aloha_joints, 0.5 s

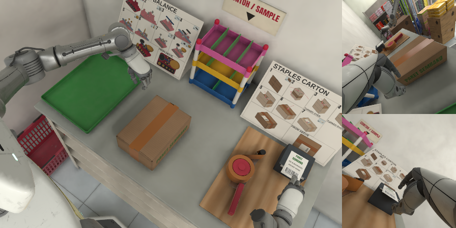R joints 26 57 -57 77 105 30 -34, 718 -461 937, 71 7 -70, 69 7 72, 30, tips 13 19 134, 16 84 135, 6 47 81, -11 44 71. L joints 39 42 -34 85 86 -76 -58, 647 243 998, 0 1 -100, -4 100 1, 17, tips 15 -28 134, 17 -74 135, 7 -47 80, -11 -43 71. Torso joints 928. Base. Camera 123 -284 2024, 42 28 -86, 64 -76 6
[0.675, 0.741, -0.587, 1.478, 1.502, -1.331, -1.012, 0.16, 0.015, -0.028, 0.134, 0.017, -0.074, 0.135, 0.007, -0.047, 0.080, -0.011, -0.043, 0.071, 0.454, 0.990, -1.001, 1.352, 1.831, 0.528, -0.598, 0.29, 0.013, 0.019, 0.134, 0.016, 0.084, 0.135, 0.006, 0.047, 0.081, -0.011, 0.044, 0.071, 0.928, 0.000, 0.000, 0.000]

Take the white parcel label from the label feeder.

[0.676, 0.741, -0.587, 1.478, 1.502, -1.331, -1.012, 0.15, 0.014, -0.027, 0.134, 0.016, -0.074, 0.136, 0.007, -0.048, 0.080, -0.011, -0.043, 0.071, 0.445, 0.873, -1.039, 1.169, 1.536, 0.706, -0.346, 0.10, 0.016, 0.033, 0.134, 0.017, 0.070, 0.135, 0.006, 0.047, 0.081, -0.011, 0.043, 0.072, 0.928, 0.000, 0.000, 0.000]
